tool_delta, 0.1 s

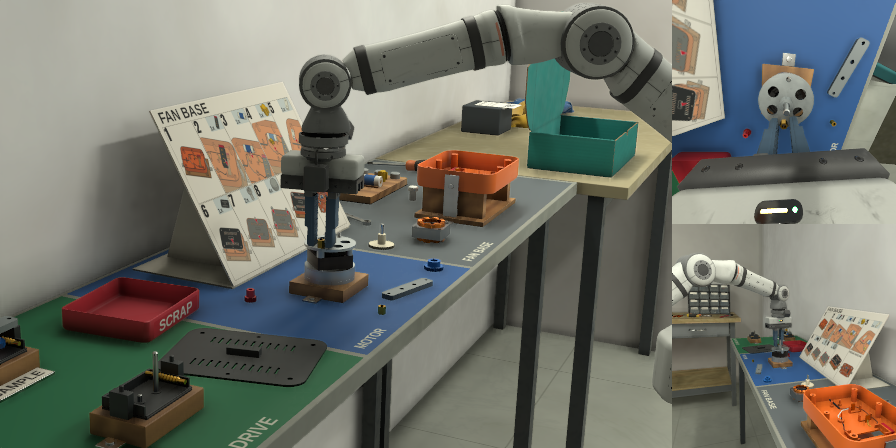R -11 409 1432, 0 100 0, 97 0 -25, 15. Camera 498, 1 26 97, 100 -2 0

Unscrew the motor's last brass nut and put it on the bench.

R500500500500500557500
